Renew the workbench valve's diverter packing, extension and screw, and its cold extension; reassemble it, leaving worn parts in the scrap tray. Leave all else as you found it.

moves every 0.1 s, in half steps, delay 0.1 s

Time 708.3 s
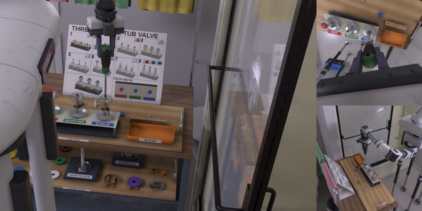C531 R465636553500600501589500546031e376594543

R498508501498474501500
hold
R500508500
R500506500
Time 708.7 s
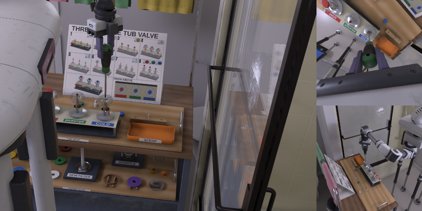C531 R465636553500600500571499570031e376595543

R500494500498504501500
R500484500498514501500
R500486500500552500500
R500494500500594500500
R501500502500614500500
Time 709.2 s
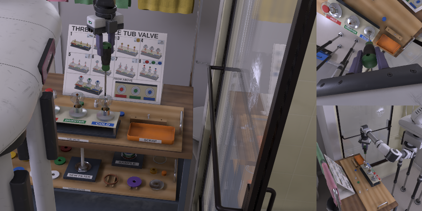C531 R465633553500600500582500557031e377596544

R503502501499616498500
R502500499499616498500e504520509
R501500497500616500500e502506504
R501500497500618500500e500498500
